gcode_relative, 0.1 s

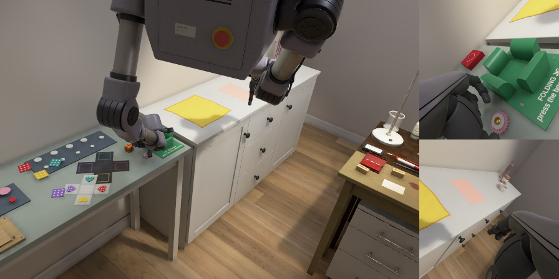R 623 -14 195, 0 0 -100, 100 0 0, 96, tips 15 -12 123, 26 105 124, 5 106 125, -16 106 122, -40 102 103. L 223 321 25, 0 0 -100, -64 -77 0, 30, tips 15 -15 109, 24 -78 111, 5 -44 74, -11 -40 66, -27 -37 59. Base. Camera -777 -267 872, 80 25 -55, 36 -93 10

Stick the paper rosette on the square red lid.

T2 G91 G1 X0.2 Y0.6 Z-4.9 A0.0 B0.0 C0.0 S30.8
